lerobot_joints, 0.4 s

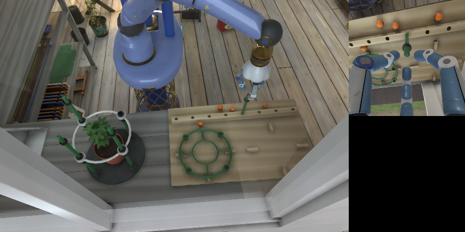R joints -38 39 25 76 -16 69 12, 389 433 193, 0 0 -100, 63 78 0, 30, tips 0 -23 147, 20 11 146, -20 11 147. Torso joints 578. Base. Camera 918 180 887, -54 -3 -84, 5 100 -7
{"j1.pos": -37.6, "j2.pos": 38.9, "j3.pos": 24.6, "j4.pos": 75.8, "j5.pos": -16.3, "j6.pos": 68.7, "j7.pos": 12.4, "grip.pos": 21, "thumb_x.pos": 0.0, "thumb_y.pos": -22.7, "thumb_z.pos": 146.5, "index_x.pos": 19.7, "index_y.pos": 11.4, "index_z.pos": 146.3, "middle_x.pos": -20.2, "middle_y.pos": 11.4, "middle_z.pos": 146.6, "t1.pos": 577.6, "forward.pos": 0.0, "left.pos": 0.0, "turn_left.pos": 0.0}

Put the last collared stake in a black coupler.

{"j1.pos": -37.5, "j2.pos": 39.1, "j3.pos": 24.4, "j4.pos": 76.6, "j5.pos": -16.4, "j6.pos": 67.8, "j7.pos": 12.5, "grip.pos": 17, "thumb_x.pos": 0.0, "thumb_y.pos": -20.7, "thumb_z.pos": 145.5, "index_x.pos": 17.7, "index_y.pos": 10.4, "index_z.pos": 145.3, "middle_x.pos": -17.2, "middle_y.pos": 9.4, "middle_z.pos": 145.6, "t1.pos": 577.6, "forward.pos": 0.0, "left.pos": -0.2, "turn_left.pos": 0.0}
